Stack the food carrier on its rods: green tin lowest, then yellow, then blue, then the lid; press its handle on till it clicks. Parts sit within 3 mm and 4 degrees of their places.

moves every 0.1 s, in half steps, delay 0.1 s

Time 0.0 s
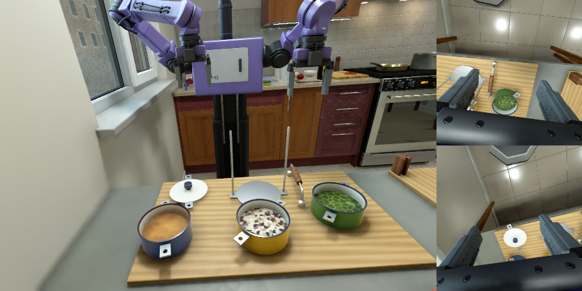C525 R477533441500600500600500493094e410465490 L567540414500600500600500493094e611465483

hold
R500500500500502500500
R500504496502508500500
R499510488504520498500
R498518478506536498500
R497526466508552497500e514506481
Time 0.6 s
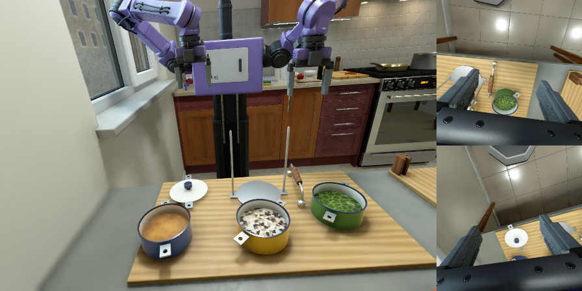C525 R476534439501600502598499482094e410465488 L567540414500600500600500493094e611465483

R494536456510568497500e522506474
R492544449512582499500e524508470
R487552441512594501500e525514464
R482560433512604503500e529518459
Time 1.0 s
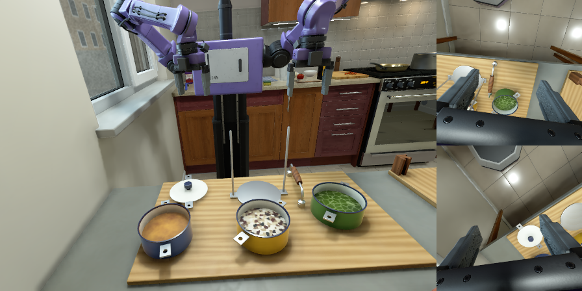C525 R476540432504600507584501446094e415467483 L567540414500600500600500493094e611465483

R476566428510614505500e531522459
R469570424511622507500e532526457
R465574423509624509500e534528457
R461574421507626511500e536532457
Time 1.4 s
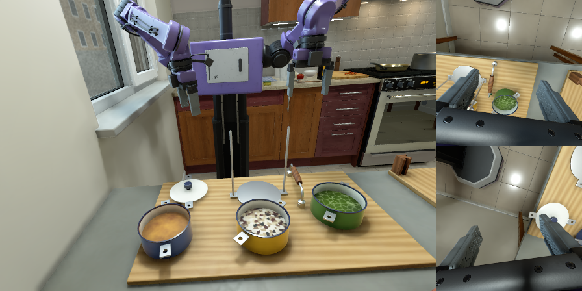C525 R471552419507599511529509405094e421471475 L567540414500600500600500493094e611465483

R457574421503624514500e537532459
R455570423501622516500e537534461
R454564428499616514500e535534465
R456558433497608514500e534534469
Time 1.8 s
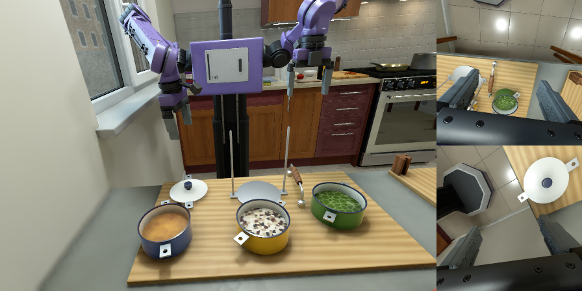C525 R464565405506599510454512412094e427477468 L567540414500600500600500493094e611465483

R459550439493596513500e530532473
R463542445493584513500e526530478
R468534453491572509500e523524482
R475526462493560507500
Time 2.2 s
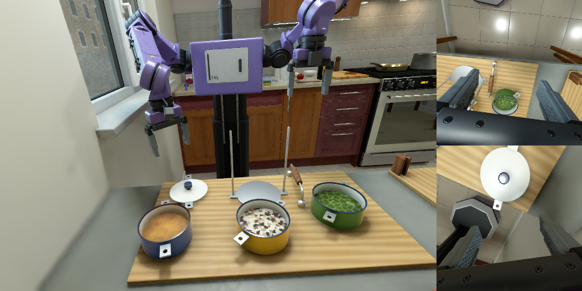C525 R457574394503600505413504452094e432483464 L567540414500600500600500493094e611465483

R480520472493546507500
R488512481494530504500
R493506491
hold
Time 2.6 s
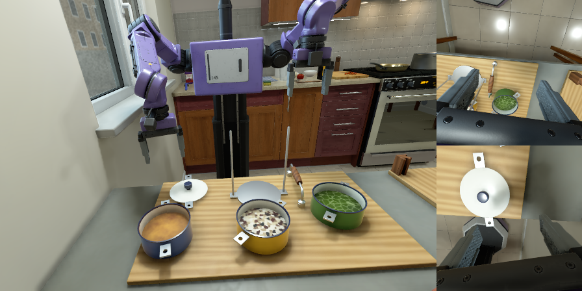C525 R454577389500600500403500477094e434485462 L567540414500600500600500493094e611465483

hold
R500500500500500500500
B504500500
B514500500
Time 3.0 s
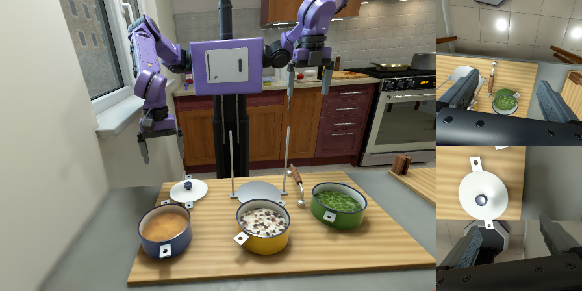C525 R454577389500600500403500477094e434485462 L567540414500600500600500493094e611465482

B528500500
B541500500
B552500500
B559500500
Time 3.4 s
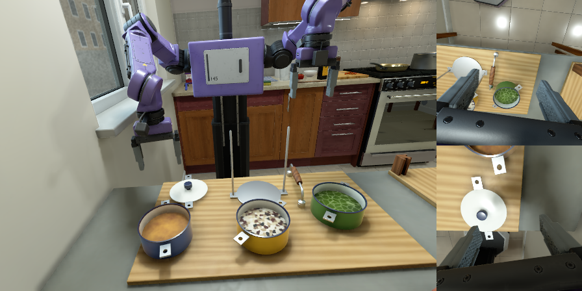C525 R452577370500600500403500477094e433485446 L565540395500600500600500493094e609465467

B563500500
B562500500
B559500500
B552500500
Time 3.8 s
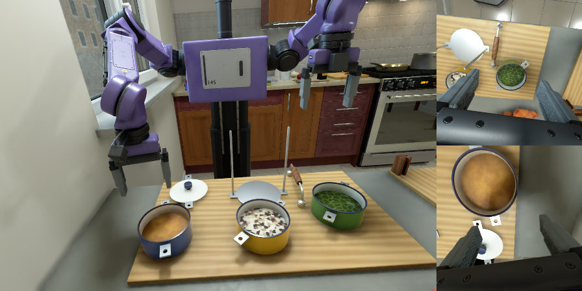C525 R451577346500600500403500477094e431485420 L564540371500600500600500493094e608465440

B543500500
B531500500
B517500501
hold
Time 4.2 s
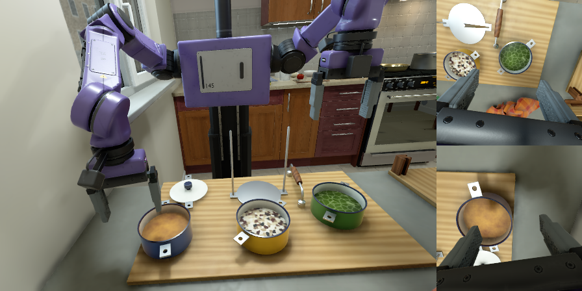C525 R450578331500600501403500477094e431486406 L563540356500600501600500493094e607465426

hold
hold
hold
hold
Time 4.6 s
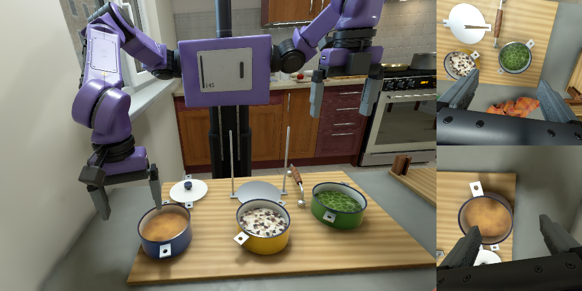C525 R450577333500600500403500477094e431485406 L563539358500600500600500493094e607465427

L507510487500532500496
L515518485500564500491
L519524482500588500500
L520530480500594500496e528550476
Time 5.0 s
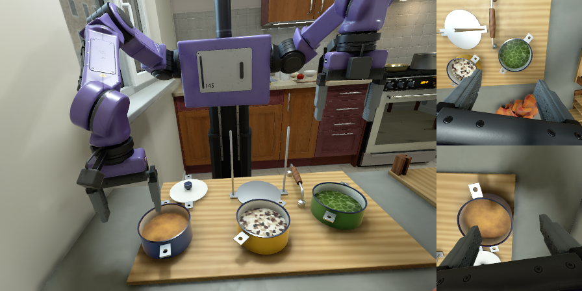C525 R450577333500600500403500477094e431485406 L565542356500600500593500464085e609469424

L518534478500594500500e528552478
L518534478500594500495e526552480
L516534481500594500500e521546482
L515534483500596500496e517544483
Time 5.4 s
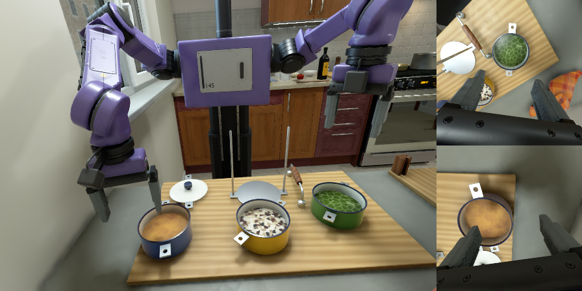C525 R450577333500600500403500477094e431485406 L568548352500600500558500418076e614478421

L515534483500594500500e515542485
L515534483500594500495e515542487
L515536483500594500500
L515536483498594500496
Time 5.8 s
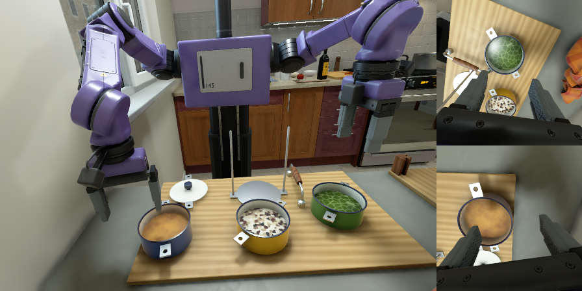C525 R450577333500600500403500477094e431485406 L571554349500600501503501400067e616485418

L513536485498596500500
L513536487500596500495
L513536487500594500500
L513538485500594500496e507540489
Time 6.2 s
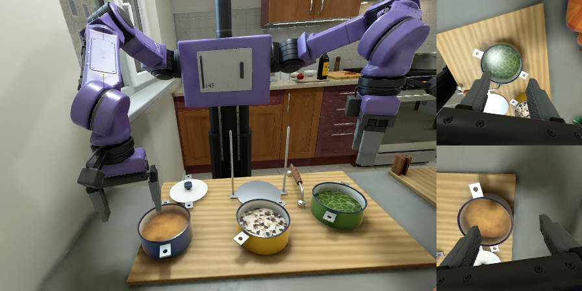C525 R450577333500600500403500477094e431485406 L574562346500600501442501419054e617491416

L513538485500594502500
L513538485500594502495
L513538487500594500500
L511538489498594500496
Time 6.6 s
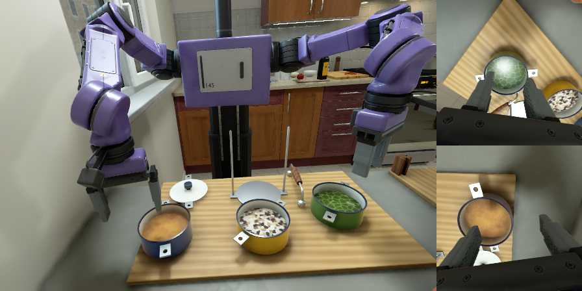C525 R450577333500600500403500477094e431485406 L576568343500600501410500457049e618497414

L509538489498596500500
L509538489498596500495e503538494
L507538489500596500500
L507542493500594500496
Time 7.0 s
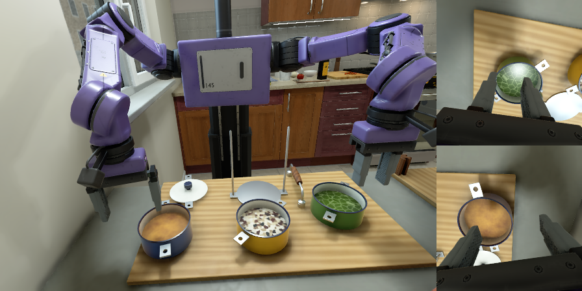C525 R450577333500600500403500477094e431485406 L577575341500600500401500515040e618503413

L504544496500592502500
L502546498500584502500
L502532500500558500500
L500516500
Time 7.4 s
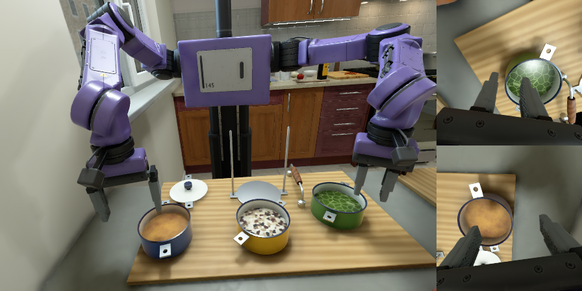C525 R450577333500600500403500477094e431485406 L578582341500600501420500561036e618508412

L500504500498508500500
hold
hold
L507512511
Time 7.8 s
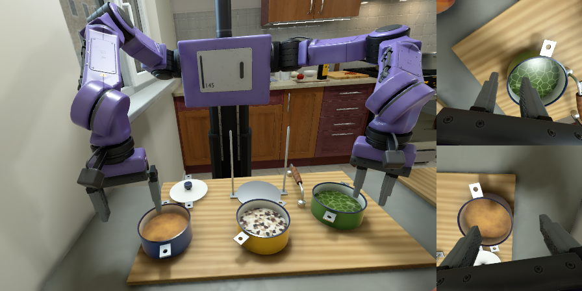C525 R450577333500600500403500477094e431485406 L578583341500600500423500564036e618508412

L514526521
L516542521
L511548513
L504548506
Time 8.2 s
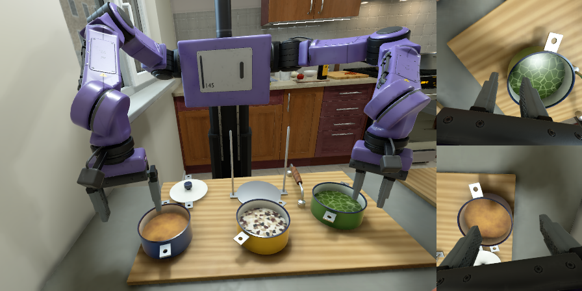C525 R450577333500600500403500477094e431485406 L580589344500600500423500563036e620510414

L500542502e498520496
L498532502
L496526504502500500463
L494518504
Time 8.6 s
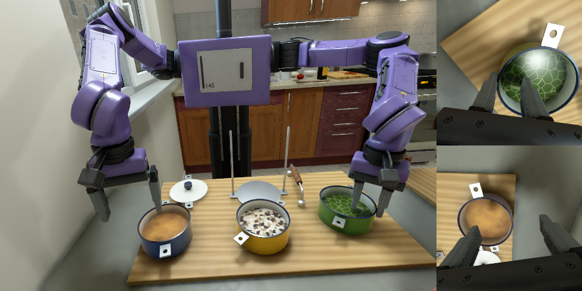C525 R450577333500600500403500477094e431486406 L582594343501600499422501563008e620512413

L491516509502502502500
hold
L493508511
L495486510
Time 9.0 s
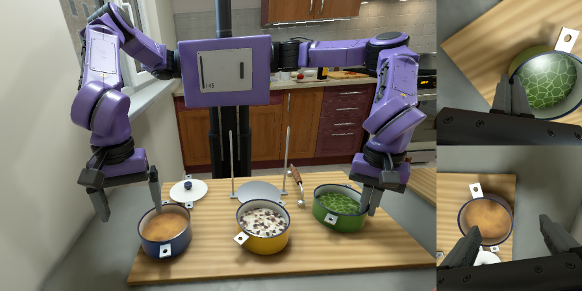C525 R450577333500600500403500477094e431486406 L581594343500600499422501563005e620512413

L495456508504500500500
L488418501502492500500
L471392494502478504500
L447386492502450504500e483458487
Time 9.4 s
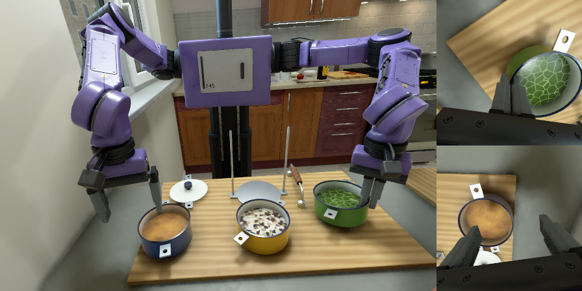C525 R450577333500600500403500477094e431486406 L579584343501600500419501559006e620508414

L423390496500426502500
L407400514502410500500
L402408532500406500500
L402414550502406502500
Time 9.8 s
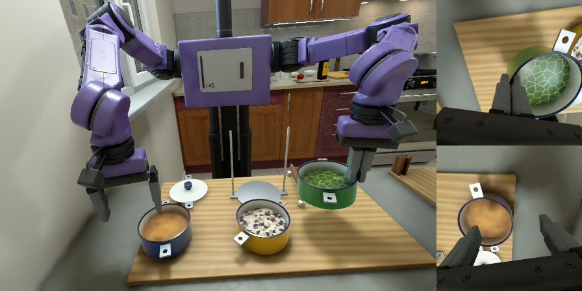C525 R450577332500600500403500477094e431485406 L565567344501600500401501514006e615498410

L405420562500404502500e474438500
L408426570500404502500
L410432576500404502500
L412434580500404502500
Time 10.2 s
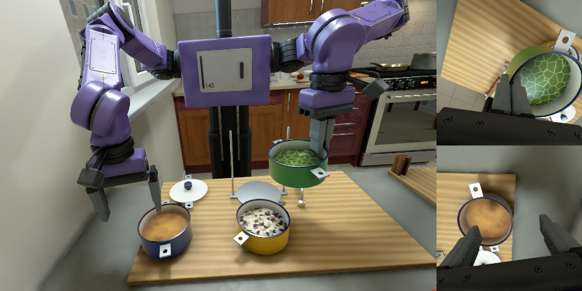C525 R450577333500600500403500477094e431485406 L548554356501600499410501456006e610486411

L415438587500404502500
L418442593500404502500e464426525
L420448599500406504500
L428458602500408504500
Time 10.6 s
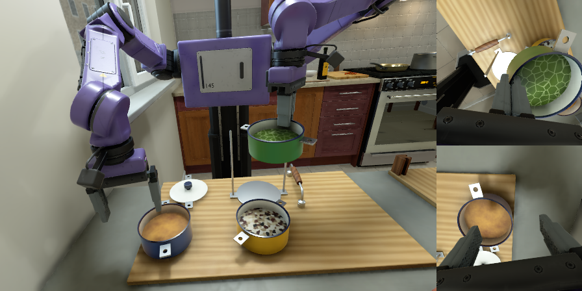C525 R450577333500600500403500477094e431486406 L532543374501600500456501410006e603472415

L438466602500412502500
L451476590498424502500
L464484573498442500500
L480490546498464502500
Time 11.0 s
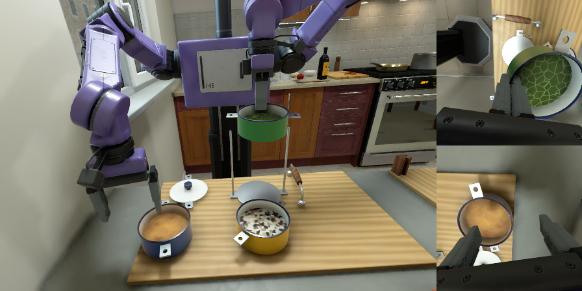C525 R450577333500600500403500477094e431486406 L523540389501600500498501400006e596461423

hold
hold
hold
hold
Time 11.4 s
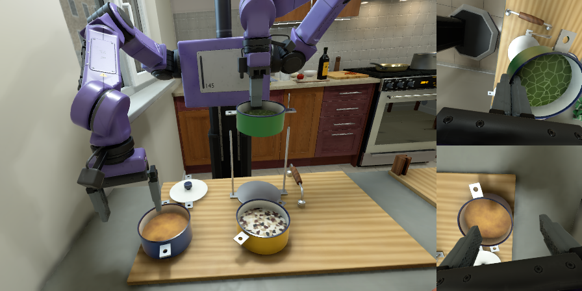C525 R450577333500600500403500477094e431486406 L523540390500600501503501400006e595459424

hold
hold
L498496502
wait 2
L496514500488494499500e494498499
